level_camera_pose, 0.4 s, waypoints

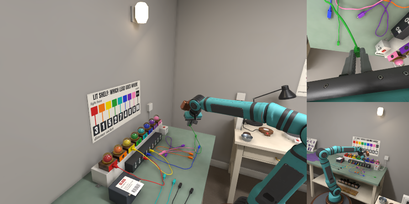R 267 483 1052, -6 87 49, -99 1 -15, 12. Camera 681, 0 29 96, 100 -1 0
R567621513494587549401501485012

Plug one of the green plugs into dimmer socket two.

R538621485472588539419500441000
